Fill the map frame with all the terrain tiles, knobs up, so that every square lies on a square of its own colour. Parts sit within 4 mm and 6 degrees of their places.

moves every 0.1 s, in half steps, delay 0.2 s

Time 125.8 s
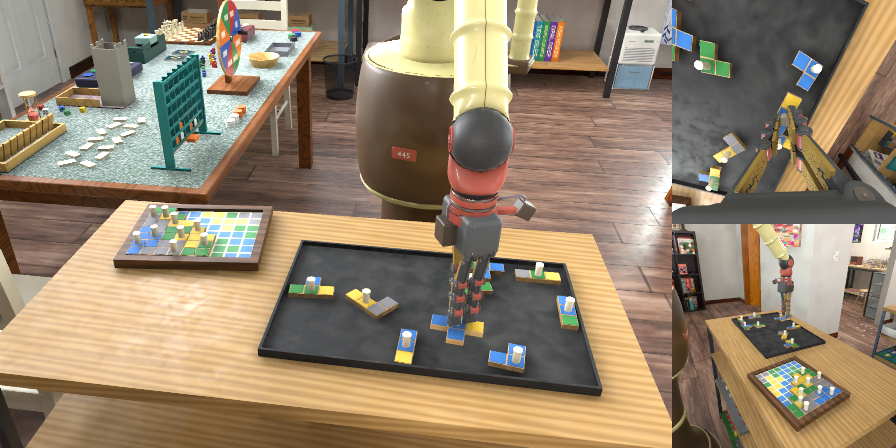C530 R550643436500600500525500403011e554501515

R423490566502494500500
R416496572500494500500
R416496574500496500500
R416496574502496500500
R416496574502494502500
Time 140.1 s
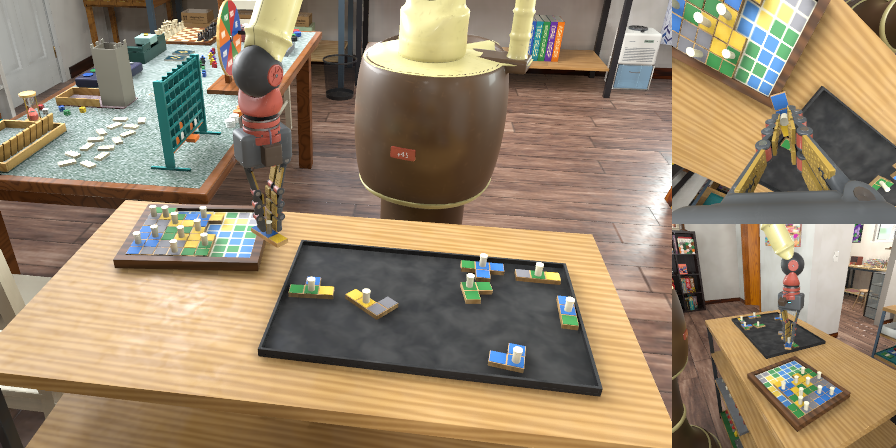C530 R470640496501600500585500552011e509486545

R421496584500462502500
R421498584502460502500
R421500582502460502500
R421502582502460502500
R424506578502462502500
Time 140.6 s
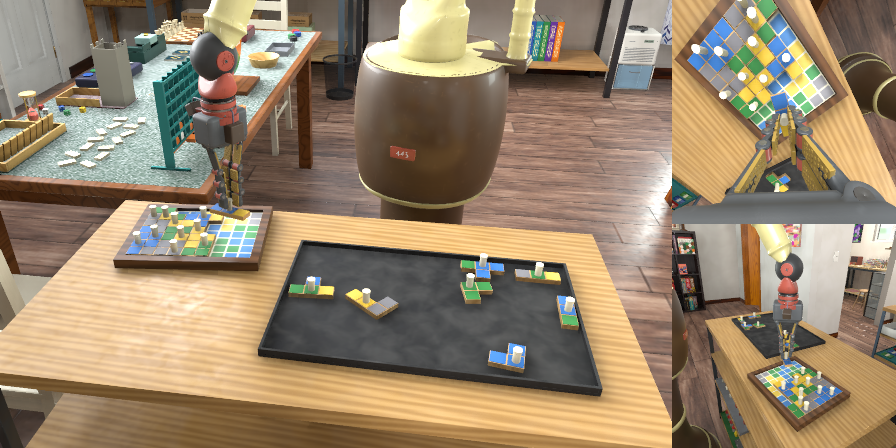C530 R446640520501600499558500582011e493486560

R428510575502462502500
R443512562502468502500
R458508545500476502500
R476502528500486502500
R489500515
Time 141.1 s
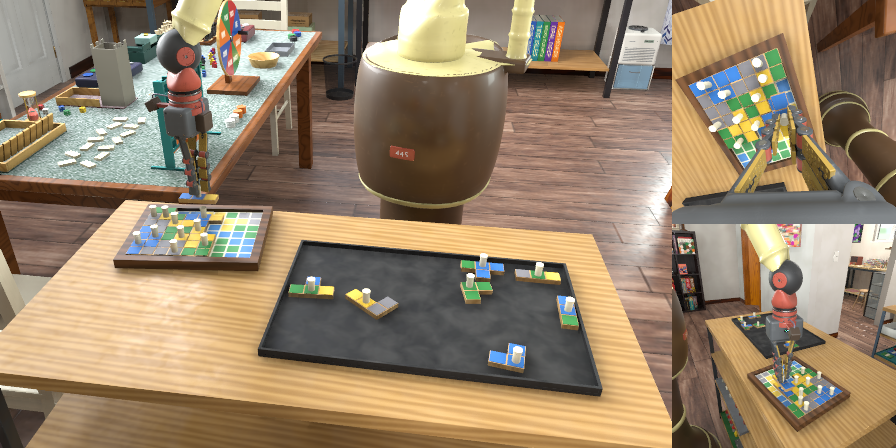C530 R429644536501600500532500595011e484489569

R498498506
hold
hold
hold
hold
R506496500
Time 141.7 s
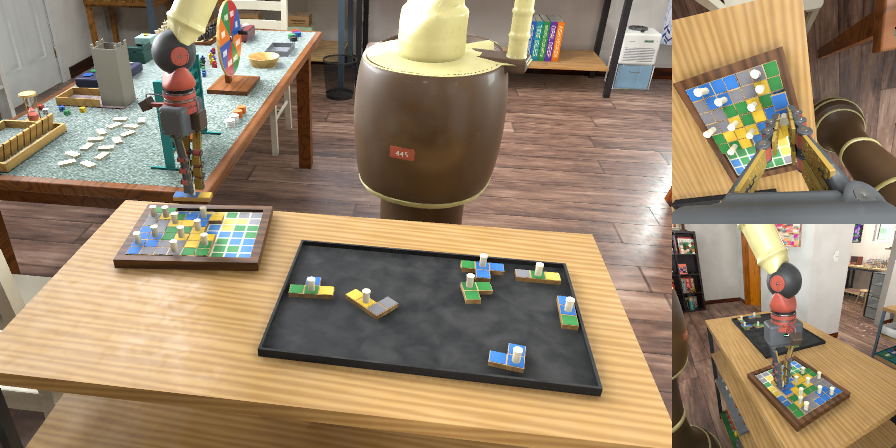C530 R426644539500600500528500596011e482490571

hold
hold
hold
R502514500
R502532498500498500500
R504538498
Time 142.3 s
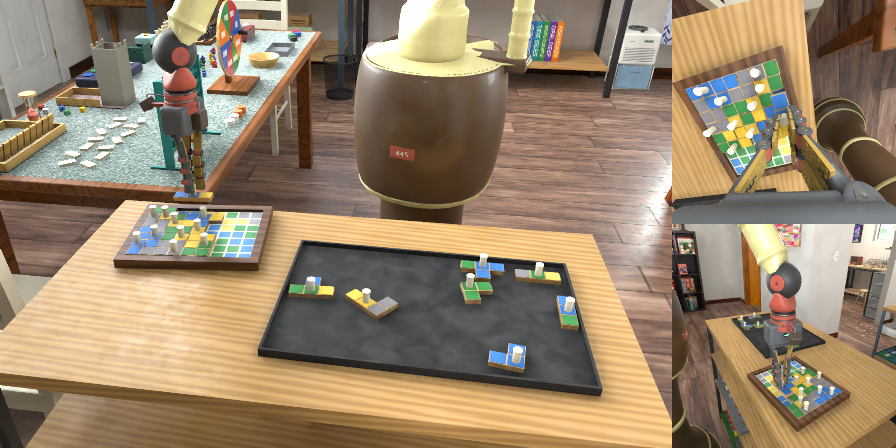C530 R426645539500600500528500596011e482491570

R502528500
R502518502
R500510502
R502506502
R502504502
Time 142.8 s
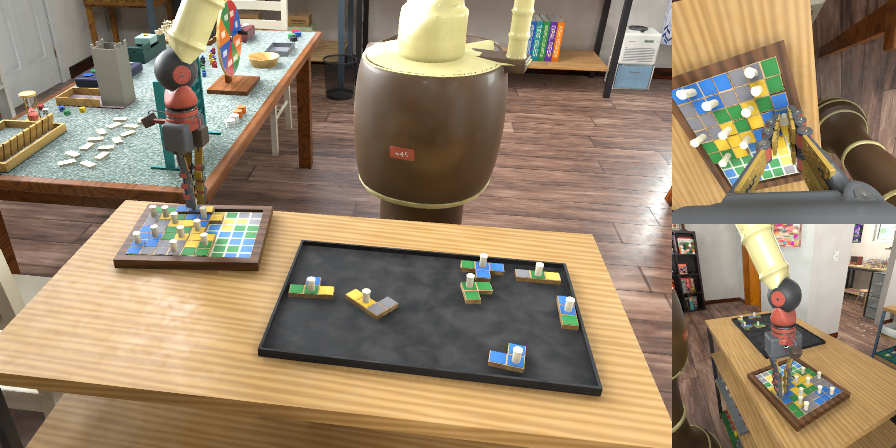C530 R426653539500600500527500596011e479497569

hold
hold
R502500500500500500513
hold
hold
hold
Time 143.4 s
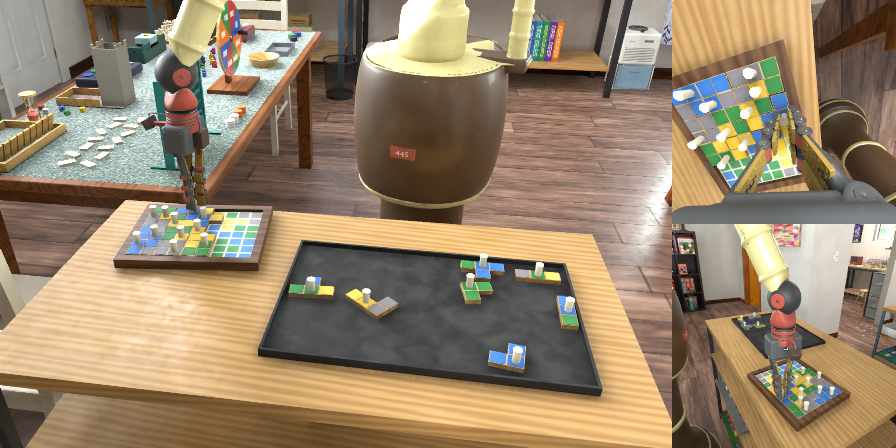C530 R426654539500600500527500596011e479498569

hold
hold
R504488502
R504478502
R506466498
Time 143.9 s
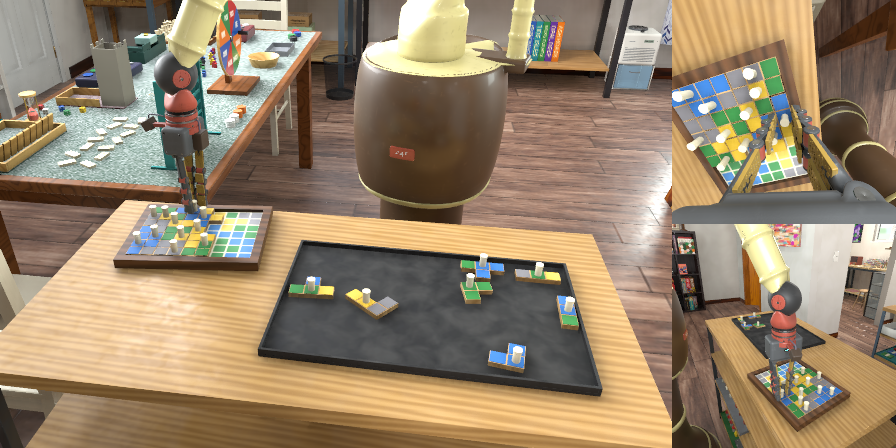C530 R426654539500600500527500596024e479498569

R512456495
R531458486500502500504
R558468475
R581482464500502500500
R596490457500502500500
